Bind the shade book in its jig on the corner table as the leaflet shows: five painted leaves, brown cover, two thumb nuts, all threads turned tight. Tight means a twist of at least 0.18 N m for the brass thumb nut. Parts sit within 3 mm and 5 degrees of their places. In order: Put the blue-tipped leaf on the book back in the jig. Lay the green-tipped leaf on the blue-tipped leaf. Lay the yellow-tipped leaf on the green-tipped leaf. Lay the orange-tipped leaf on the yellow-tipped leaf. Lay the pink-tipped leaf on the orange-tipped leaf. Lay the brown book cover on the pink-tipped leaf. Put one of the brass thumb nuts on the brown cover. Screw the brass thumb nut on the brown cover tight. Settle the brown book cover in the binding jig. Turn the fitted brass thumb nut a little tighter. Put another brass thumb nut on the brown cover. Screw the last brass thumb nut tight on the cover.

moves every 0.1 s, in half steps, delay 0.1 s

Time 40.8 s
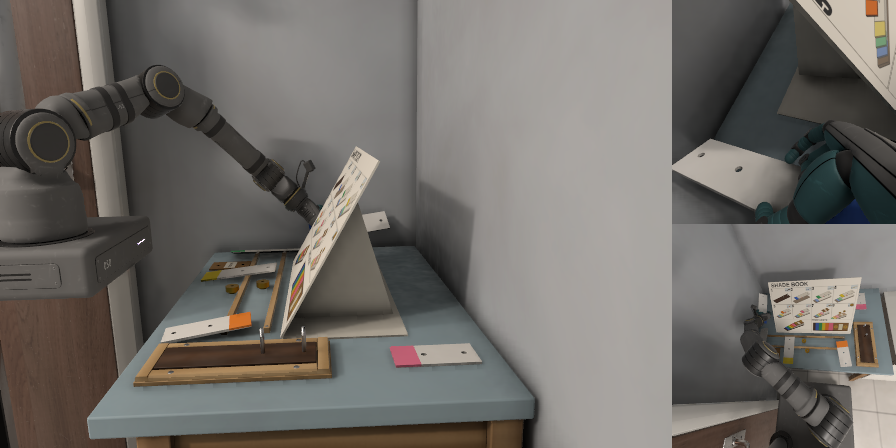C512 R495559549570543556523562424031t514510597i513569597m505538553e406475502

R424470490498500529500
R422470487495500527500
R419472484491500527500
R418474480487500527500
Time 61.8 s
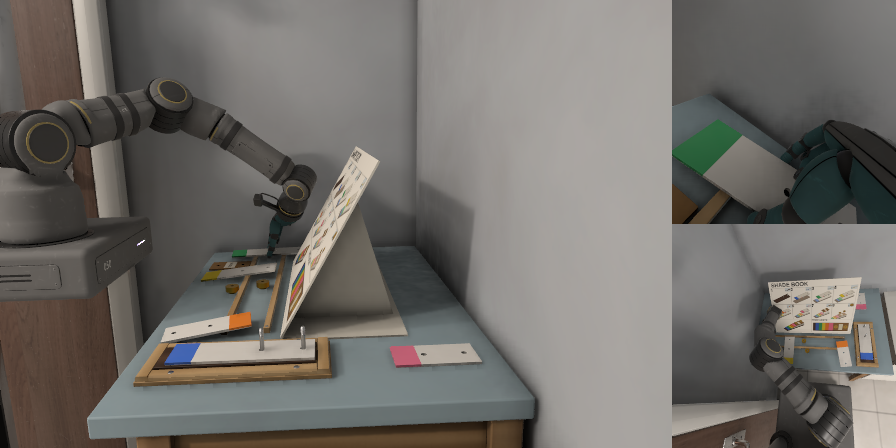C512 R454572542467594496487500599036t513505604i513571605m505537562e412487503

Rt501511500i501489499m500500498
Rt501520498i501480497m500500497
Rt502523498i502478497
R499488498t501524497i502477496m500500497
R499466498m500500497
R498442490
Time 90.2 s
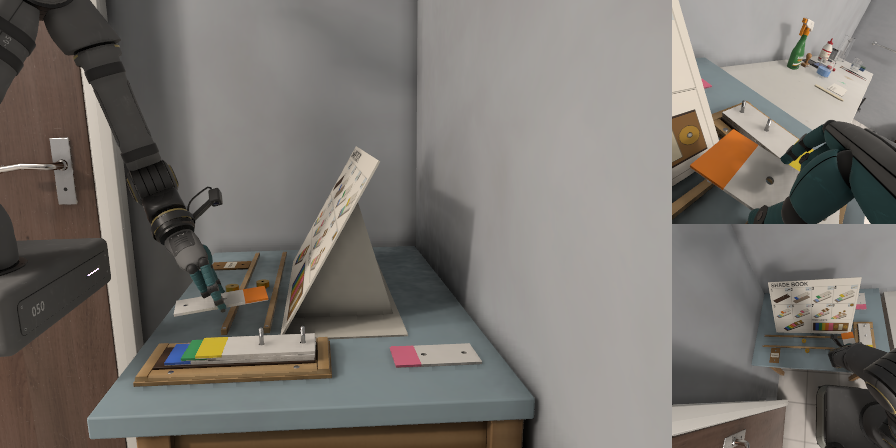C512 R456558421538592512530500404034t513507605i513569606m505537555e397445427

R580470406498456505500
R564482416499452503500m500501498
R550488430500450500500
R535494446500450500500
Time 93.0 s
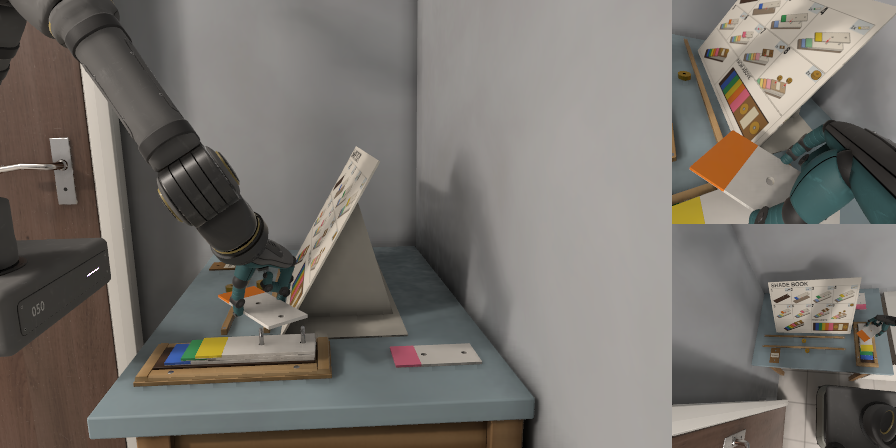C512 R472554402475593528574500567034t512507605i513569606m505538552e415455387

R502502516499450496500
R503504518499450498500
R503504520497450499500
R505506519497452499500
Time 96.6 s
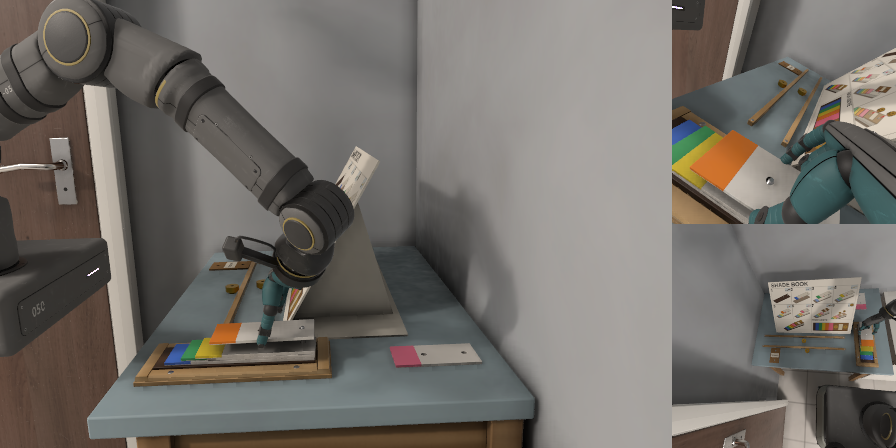C512 R472564405466594501496498600034t512507605i513569606m505538552e431474392

hold
R500514500
R500528500
R500528500t503523497
hold
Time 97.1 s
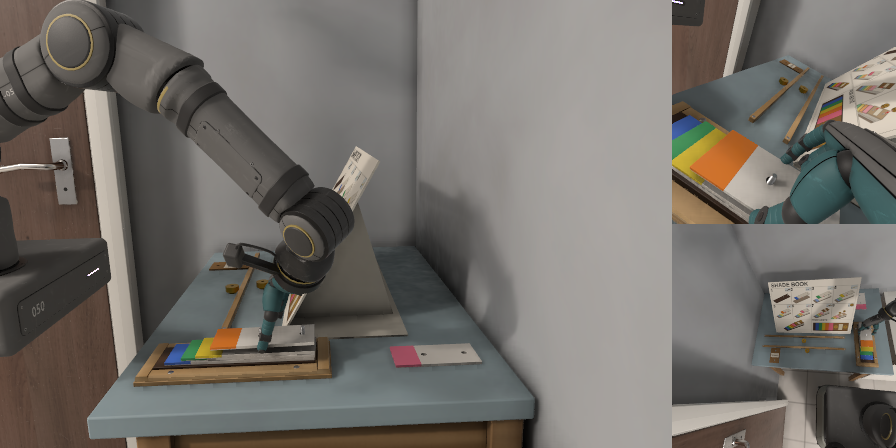C512 R472568405466594501496498600034t512507605i513569606m505538552e432476392

hold
R499500498
hold
Rt501517499i502484498
Rt500506500i500494500
Rt500499500i500501500
Rt500499500i500501500
Rt500498500i500501500
R500500500t500498500i500502500
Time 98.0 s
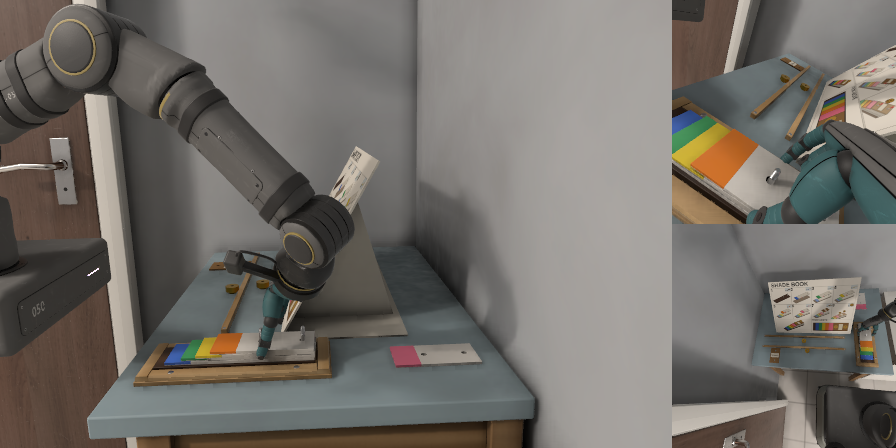C512 R472568405466594501496498600038t513504605i513572606m505538552e432477392

Rt500495500i500506500m500500502
Ri500506500m500499505
Rt499498500m500498506
Rm500499506
R500496500m500500505
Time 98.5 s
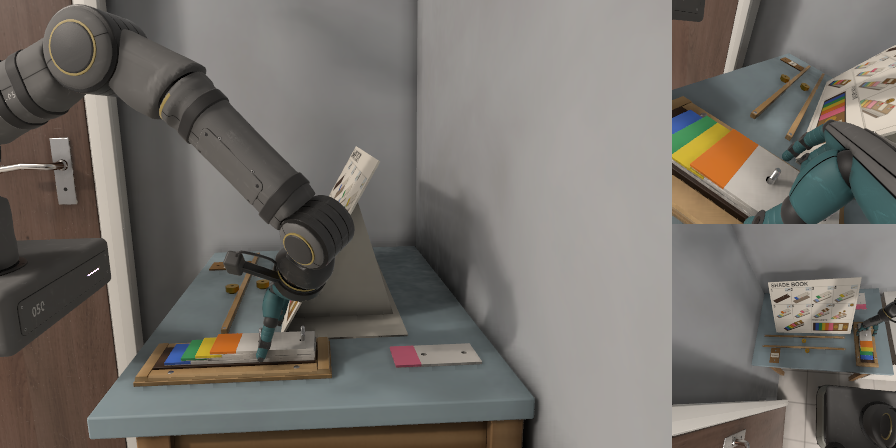C512 R472568405466594501496498600044t513500605i512578606m505536557e432477392

R500476500
R504454499499500498500m500500502
R516438492499500487500
R532438483499500475500m500500501
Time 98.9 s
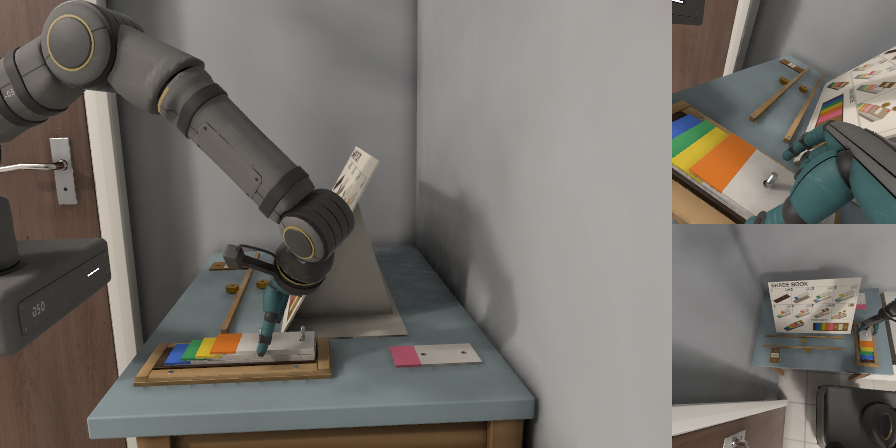C512 R472564405467594501496498600044t512501605i512578606m505536561e431473392

R548446475500500461500
R558458472500500455500
R564472476501500452500
R568482481501502452500e486486480
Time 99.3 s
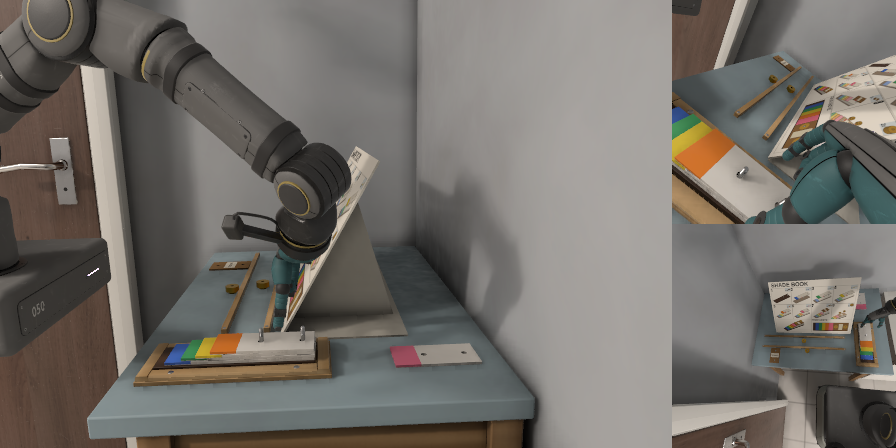C512 R480555401487599500495499600044t512501605i512578606m505536562e427467391

R574492487501502452500e492496479
R579500494501502452500e499506479
R585508500501500451500
R589516505502500450500
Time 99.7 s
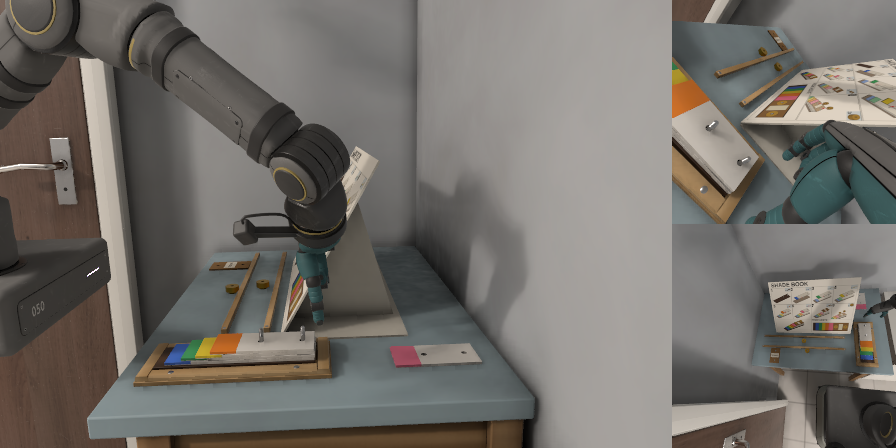C512 R494554399515599501496500600044t512501605i512578606m505536562e426467387

R598522510502500450500
R604530516503500452500
R612536524503500456500
R611542528502500461500
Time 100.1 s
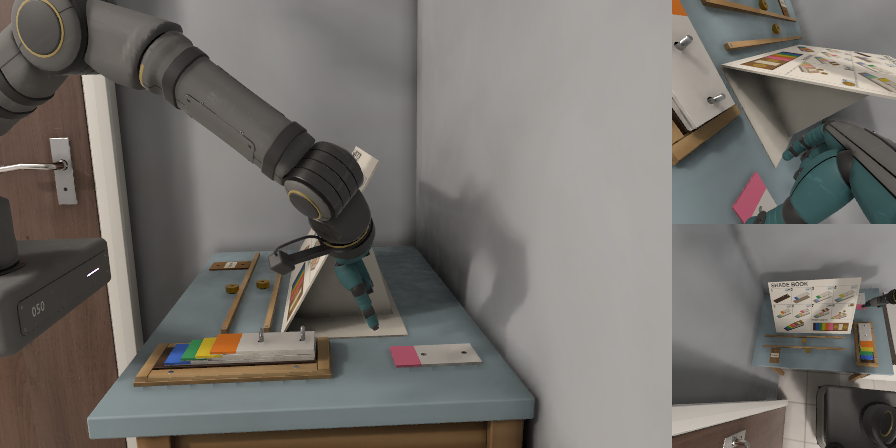C512 R511558401541591502495499600044t512501605i512578606m505536562e431476386

R597538530501500468500
R576532525500502477500
R547520516501502485500
hold
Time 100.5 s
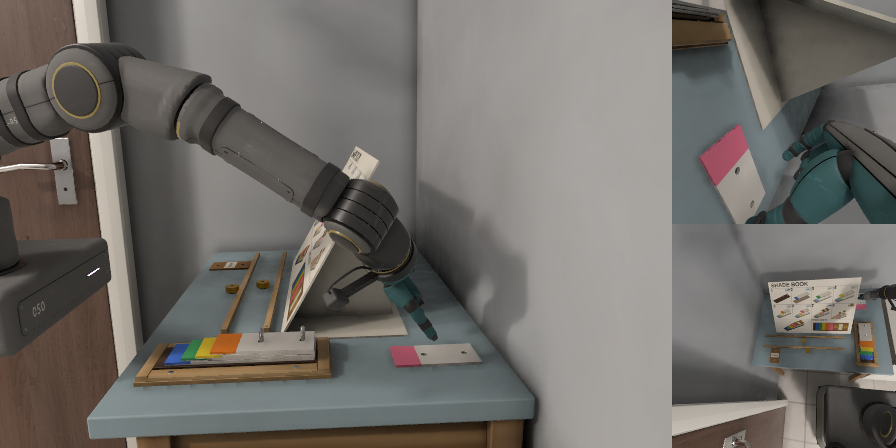C512 R527563405556583503496500600044t512501605i512578606m505536562e436490388

hold
hold
hold
hold
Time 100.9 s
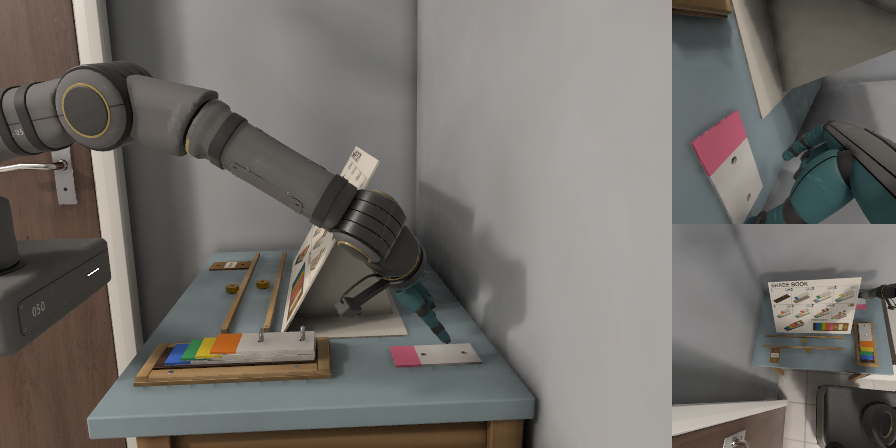C512 R529564406558581503496499600044t512501605i512578606m505536562e436491388

Rt500497500i500503500
Rt500493499i500507499
Rt500490499i500510499
Rt500491498i500508498
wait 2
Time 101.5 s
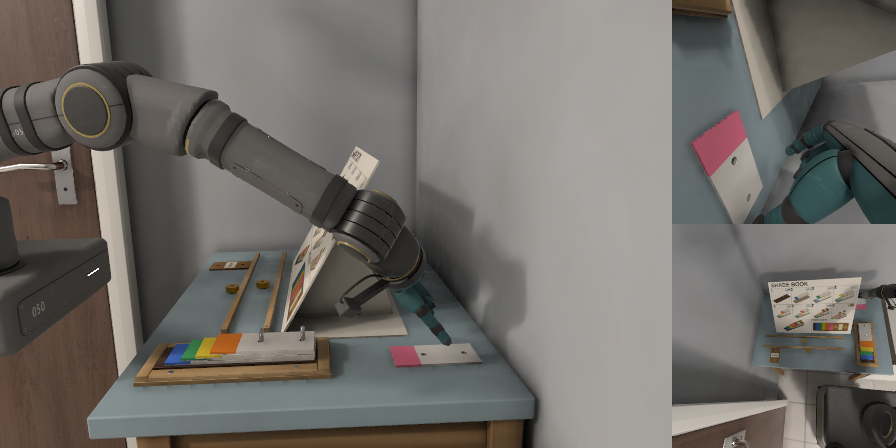C512 R529564406558581503496499600059t512491603i512588604m505536562e436491388

hold
hold
Rt500502501i500499501
Rt500509500i500490498
Rt500511498
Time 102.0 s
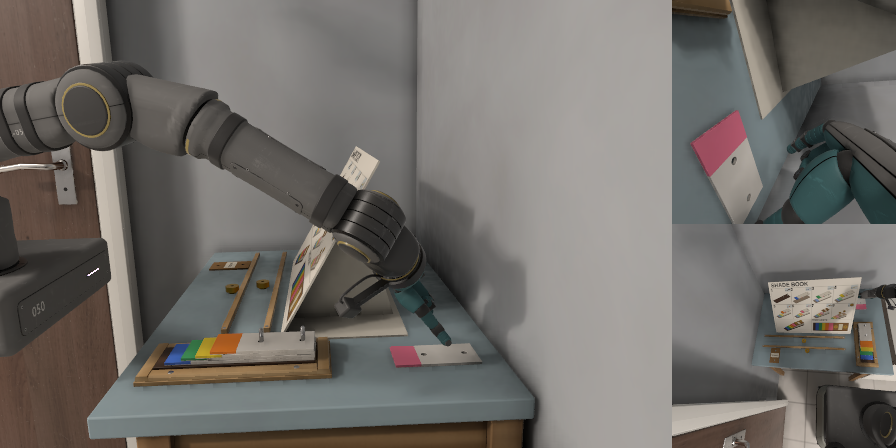C512 R529564406558581503496499600060t512490603i512588604m505536562e436491388

Ri500492497
Rt500506494i500495494
Rt500505494i500496495
Rt500503500i500497500
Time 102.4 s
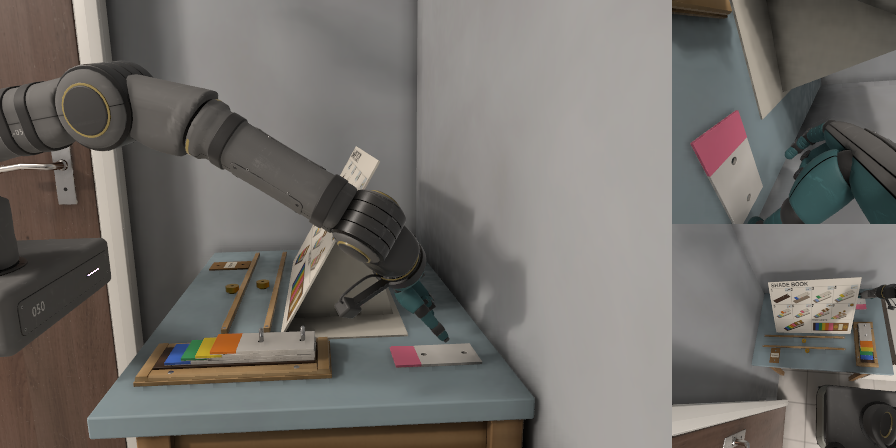C512 R529564406558581503496499600042t512502600i512576600m505536562e436491388

Rt501508499i501493499m500500498
Rt500501498i500500498m500500501
R502508499t500499497m500500501
R504524500t500497498m500500501
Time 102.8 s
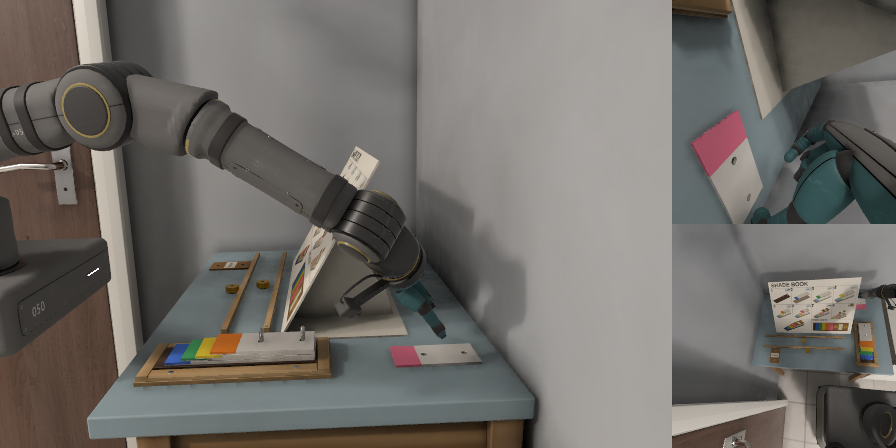C512 R529564406558581503496499600034t513507597i513571597m505536562e436491388

R504542500498498501500
R505554502
R503554501
R503546501
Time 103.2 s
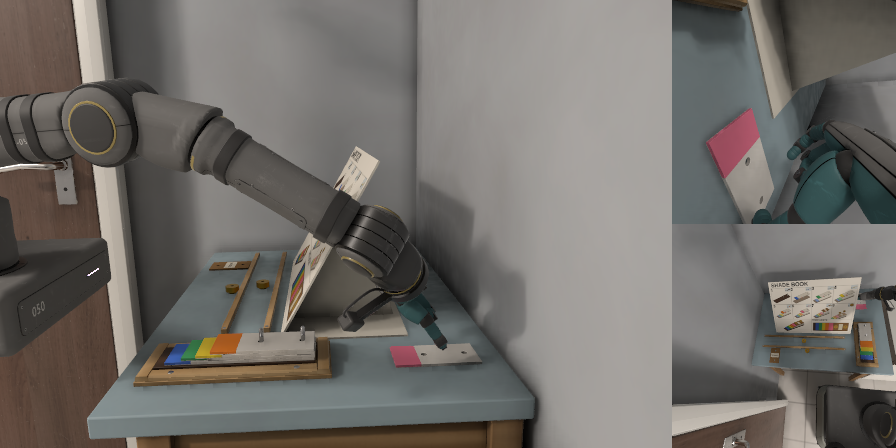C512 R530571406558582503495500600038t513505596i513574596m505536562e437499389

R500532500
hold
hold
hold
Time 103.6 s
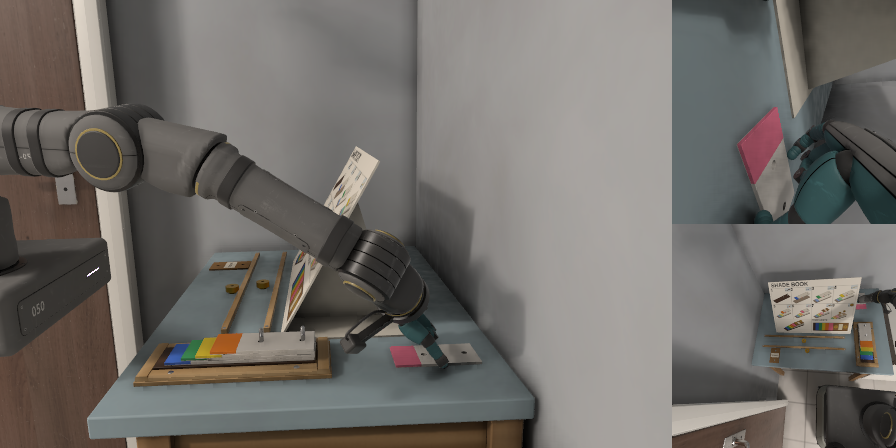C512 R530576406558581502495501600038t511505596i512574596m505536562e437502389

Rt502503497i501496496
Rt502505495i501494495
hold
Rt502503498i500499499
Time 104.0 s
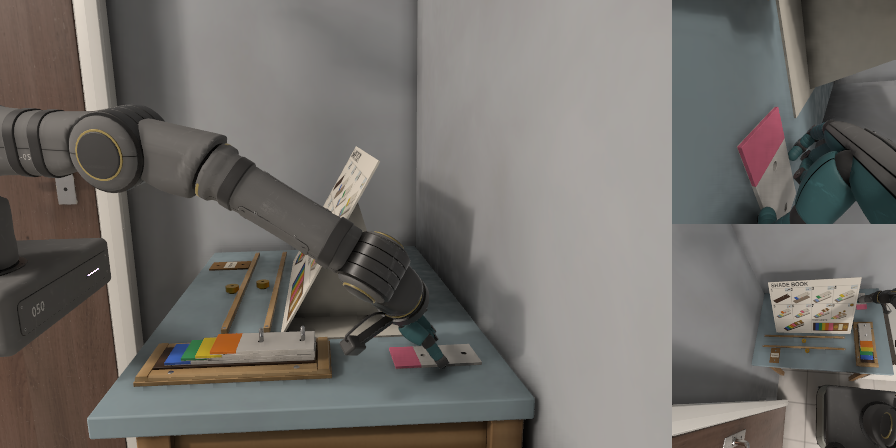C512 R530577406558582502495501600032t512508592i513570592m505536562e437503389

Rt500503501i500495500m500500499
Rm500500498
R500494500t501504500i501494499m500500497
R501474497t501504500
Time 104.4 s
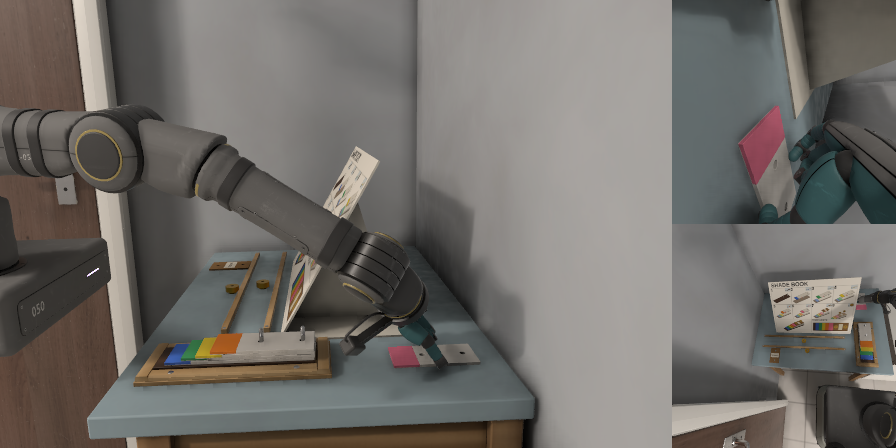C512 R530576406558582503495500600032t512508592i513569592m505537561e437502389

R499450498m500500498
R493424498t500505500m500500498e492428486
R480414497t500507499i500494499m500500498
R445420491
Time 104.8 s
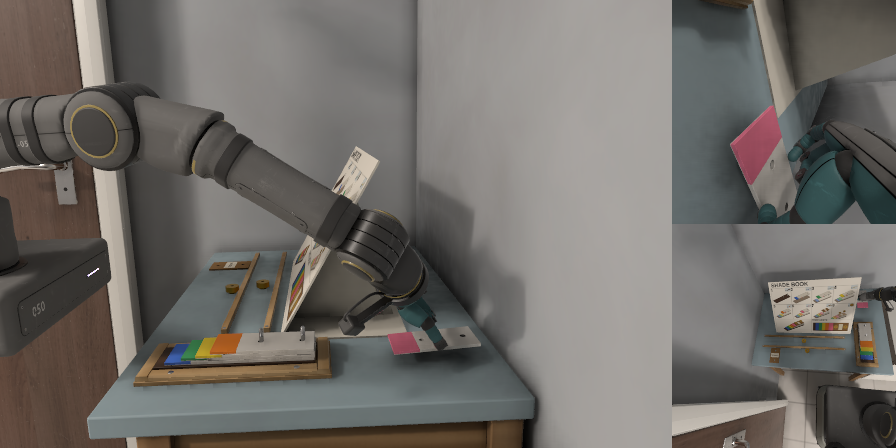C512 R529566406558581502495500600032t513508593i513569592m505537558e436492388

R410432487t501508498i501493498m500500498
R377448485
R363458488t501509498i501491498m500500498
R355470491
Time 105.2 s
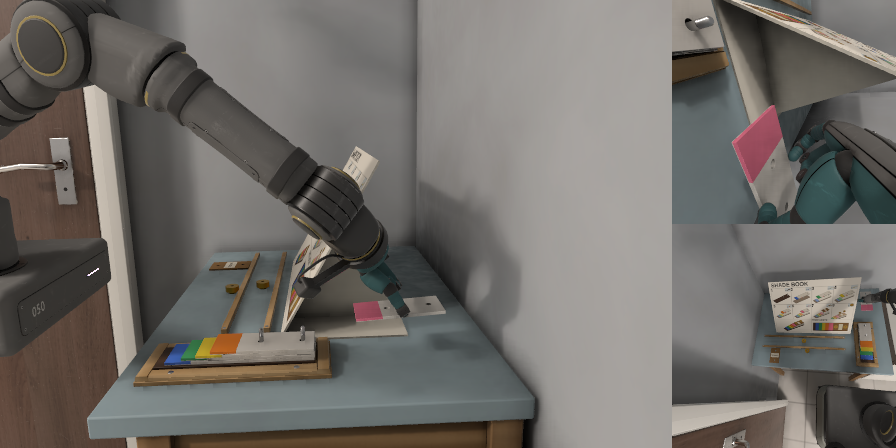C512 R512556404559581502496500600031t513509592i513570592m505537556e426470382

R356476497t500510498i501489497m500500498e415410474
R357484505
R364490509
R385496512m500501498
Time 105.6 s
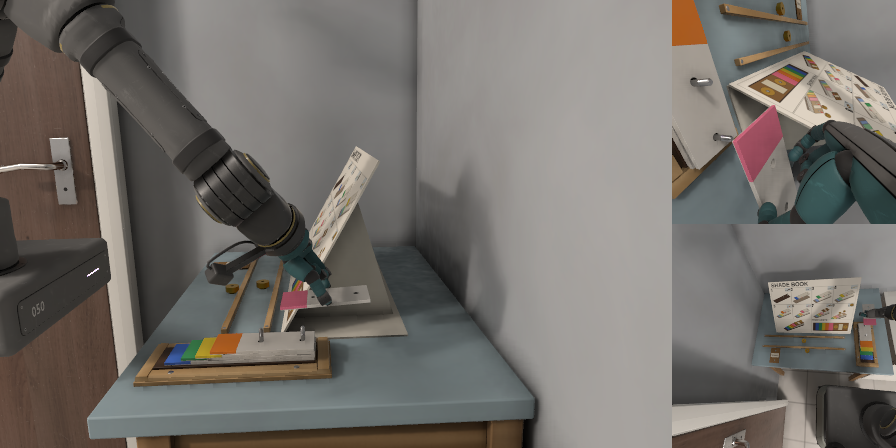C512 R488553404558581502496501600031t513509592i513570592m505537554e412455379

R412500510
R447500507
hold
R494500500
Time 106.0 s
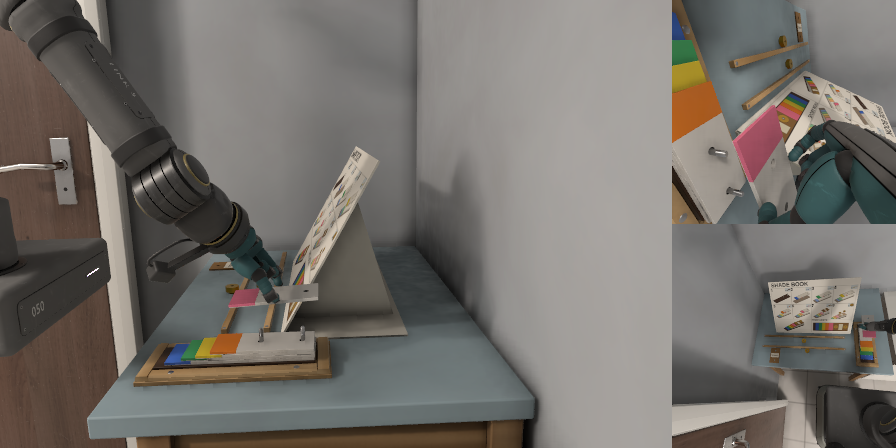C512 R476553406558581502495501600032t513509592i513570592m505538553e406450380

hold
hold
R498520494500500504500
R495540491499498509500
R495550491497498510500
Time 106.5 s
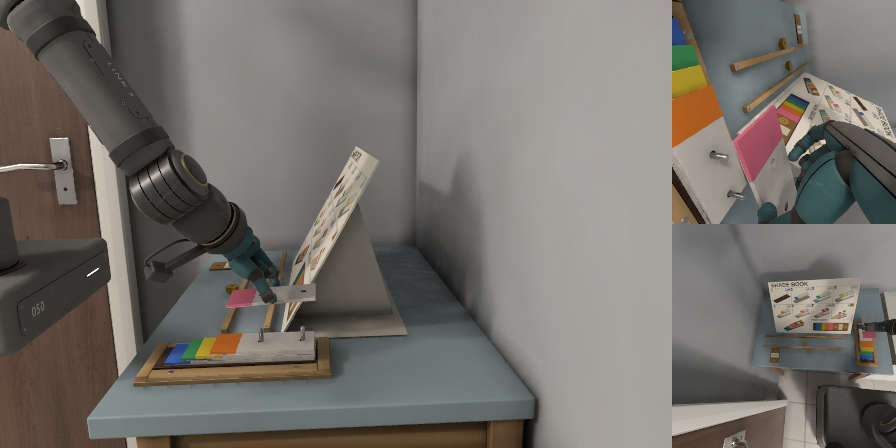C512 R476554405557582502495500600032t513509592i513570592m505538553e407452379

R498542494
R499530498
R499522498
R499518498501500502500
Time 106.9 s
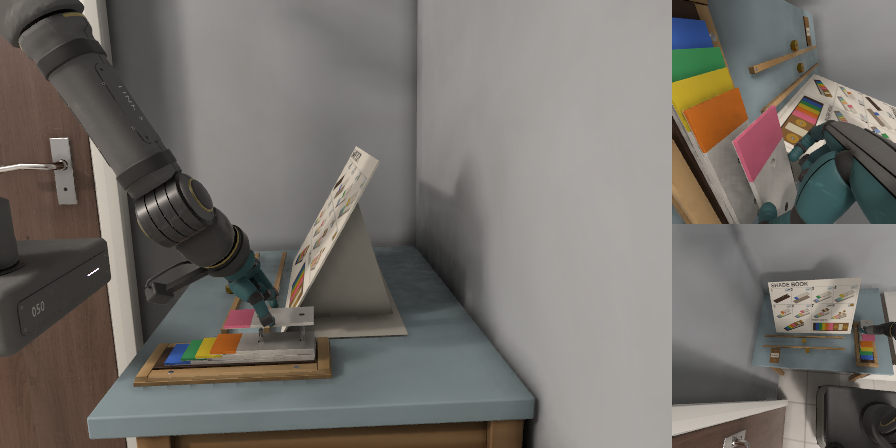C512 R475561404554584502494501600032t513509592i513570592m505538553e411455377

R499516498
R500516500
R500516500
hold
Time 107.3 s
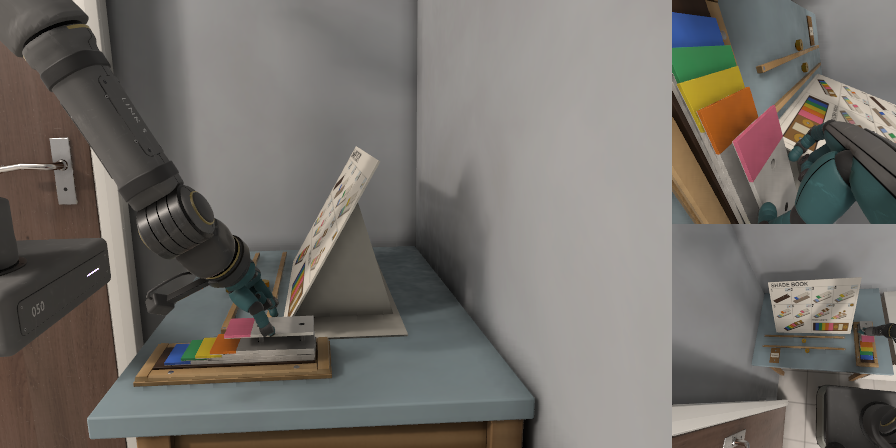C512 R475564404553584502494501600032t513509592i513569592m505538553e412457376

hold
hold
hold
R500510500
R500520500
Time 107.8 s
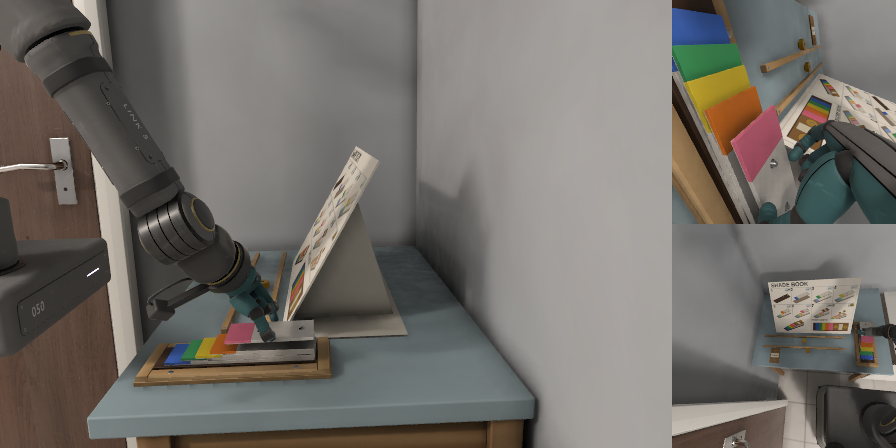C512 R475565404553584502494501600032t513509592i513569592m505538553e413458375

R500520500
hold
Rt501510498i502489498
Rt501506498
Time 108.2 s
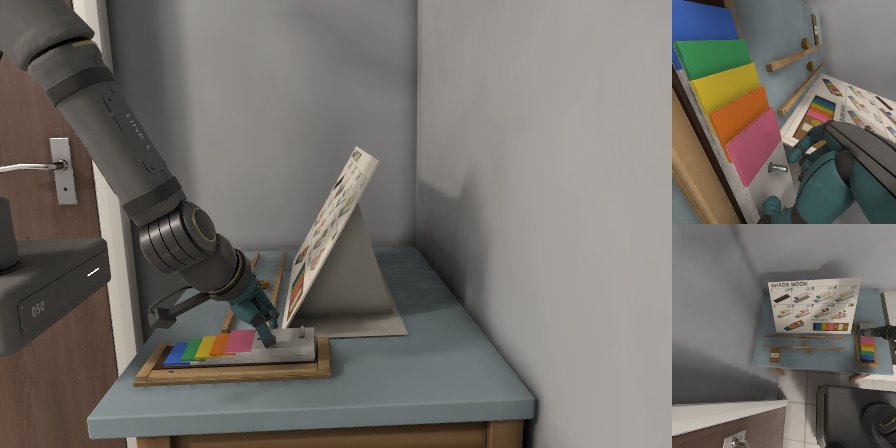C512 R475568405553584503494501600021t513517590i513565590m505538553e414460374

Ri501491498
R500498494t500502499
R500482494t500497502i501495500m500500502
R499460496t499489505i499504504m500500505
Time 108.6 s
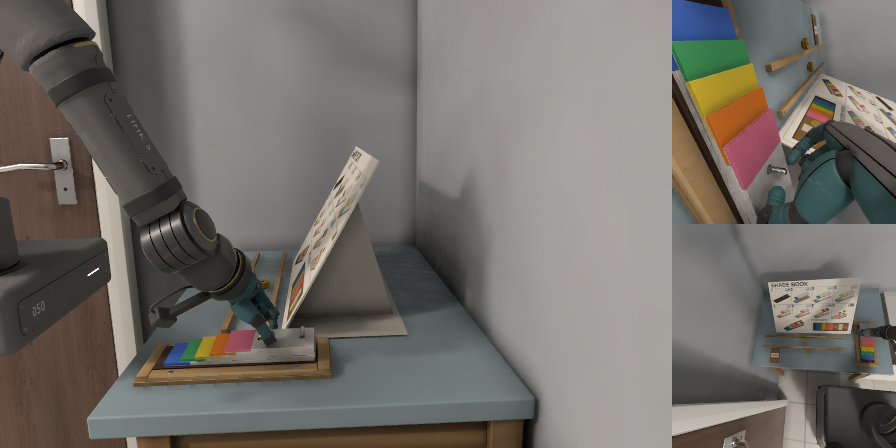C512 R475568405553584503494501600015t514522589i514563591m505538553e413459375

R492442514t499483507i499511506m500498507
R481434541500500504500t499485505i499513505m500499507e460450536
R469444576500502506500m500500505e462452542
R457458602501502508500i500503500
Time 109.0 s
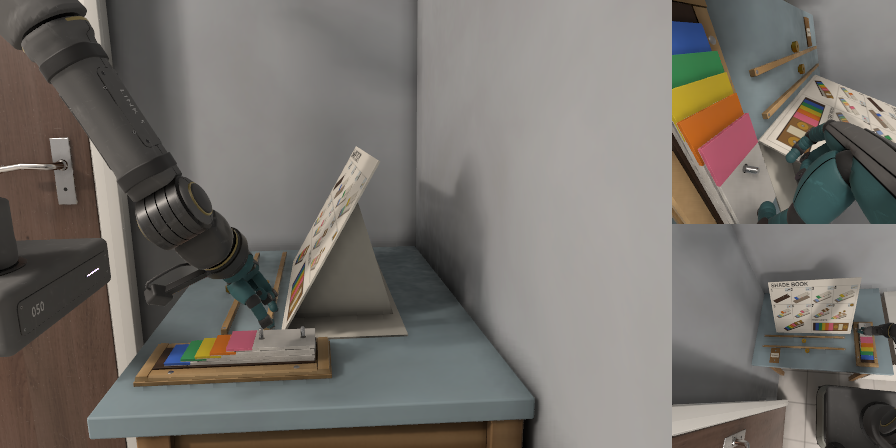C512 R474559408553585502494501600035t513507596i513573597m505536560e408452380

R454474620503502507500
R454482627503500507500m500500501
R459488629
R464492631501500502500
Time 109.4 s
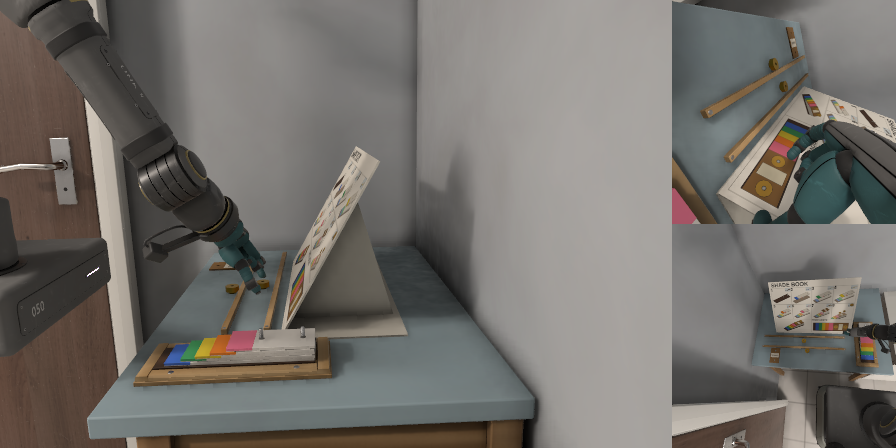C512 R466554428549587502496500600039t513504596i513575596m505537562e405447388

R467496632
R465500633
R464500631501500497500
R462502630
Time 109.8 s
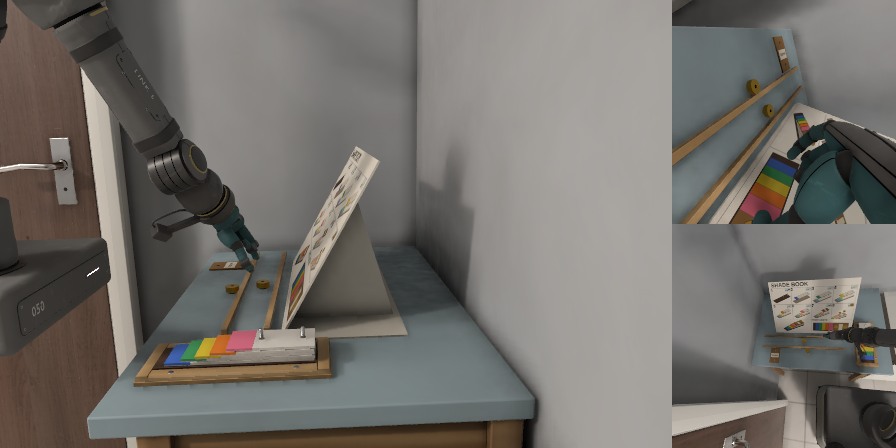C512 R460553451549587502496500600039t513504596i513575596m505537562e408447396

R459504629500500496500
R457506628500500496500
R452508627502500493500
R449510626502500493500
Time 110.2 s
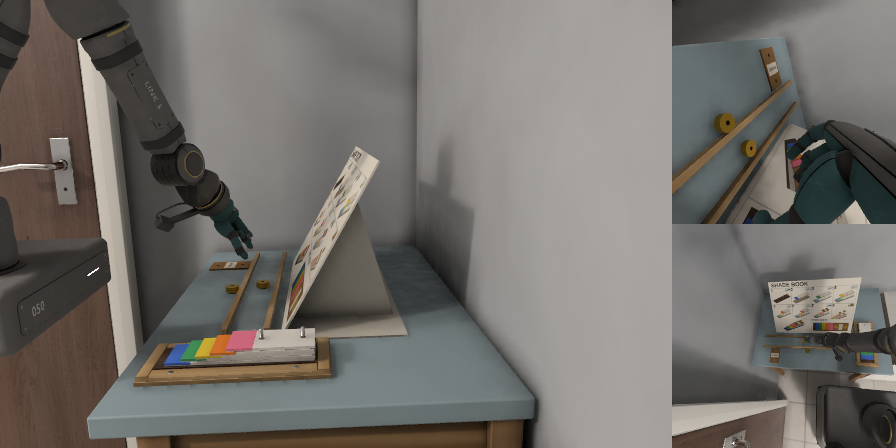C512 R454554472551586502496500600039t513504596i513575596m505537562e408447413

R448512627502500493500
R448512627502500493500
R449516626502500493500
R451520624
